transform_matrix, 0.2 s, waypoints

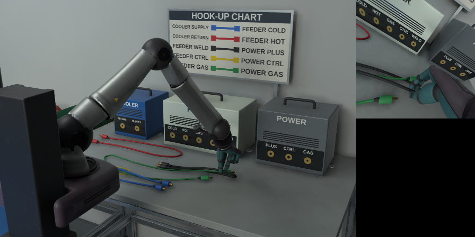R 609 -223 868, 0 12 -99, 100 -6 0, 5, tips 16 35 126, 25 53 126, 8 56 127, -10 42 56, -22 42 51. Base. Camera -722 -812 1547, 82 48 -31, 50 -86 -2
matrix: 0.059 0.998 0.004 0.609 0.991 -0.060 0.123 -0.223 0.123 -0.003 -0.992 0.868; gripper: 0.005; thumb: 0.016 0.035 0.126; index: 0.025 0.053 0.126; middle: 0.008 0.056 0.127; ring: -0.010 0.042 0.056; little: -0.022 0.042 0.051
base: 0.000 0.000 0.000

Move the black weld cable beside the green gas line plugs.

matrix: 0.061 0.998 0.006 0.618 0.991 -0.061 0.121 -0.242 0.121 -0.002 -0.993 0.868; gripper: 0.000; thumb: 0.017 0.060 0.117; index: 0.021 0.042 0.122; middle: 0.006 0.044 0.121; little: -0.021 0.041 0.052
